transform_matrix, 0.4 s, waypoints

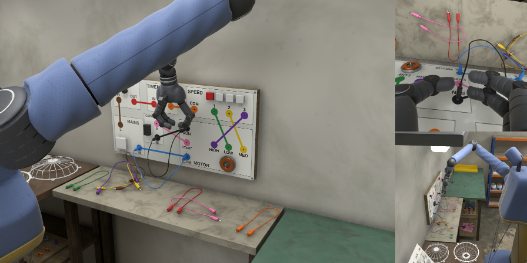R 793 -149 1105, 21 0 -98, -8 100 -2, 20, tips 0 -22 159, 15 21 160, -15 21 160. Base. Camera -398 -933 1526, 83 48 -29, 50 -87 -1
matrix: -0.973 -0.081 0.215 0.793 -0.082 0.997 0.001 -0.149 -0.214 -0.017 -0.977 1.105; gripper: 0.020; thumb: 0.000 -0.022 0.159; index: 0.015 0.021 0.160; middle: -0.015 0.021 0.160
base: 0.000 0.000 0.000

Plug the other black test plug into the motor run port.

matrix: -0.975 -0.072 0.209 0.814 -0.075 0.997 -0.003 -0.149 -0.209 -0.019 -0.978 1.106; gripper: 0.021; thumb: 0.000 -0.022 0.158
base: 0.000 0.000 -0.001
